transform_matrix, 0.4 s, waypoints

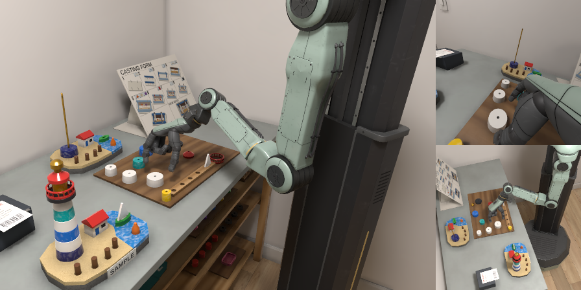R 271 -392 76, 36 20 -91, 50 -87 1, 53, tips 19 7 149, 19 105 150, 8 52 90, -14 48 80. Base. Camera 692 549 634, -51 -74 -43, -84 54 6
matrix: 0.788 0.501 0.357 0.271 0.460 -0.865 0.200 -0.392 0.410 0.006 -0.912 0.076; gripper: 0.053; thumb: 0.019 0.007 0.149; index: 0.019 0.105 0.150; middle: 0.008 0.052 0.090; ring: -0.014 0.048 0.080
base: 0.000 0.000 0.000

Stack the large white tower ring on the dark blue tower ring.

matrix: 0.788 0.503 0.355 0.273 0.460 -0.864 0.204 -0.391 0.409 0.003 -0.912 0.070; gripper: 0.052; thumb: 0.019 0.008 0.149; index: 0.019 0.103 0.150; middle: 0.007 0.052 0.089; ring: -0.014 0.048 0.079
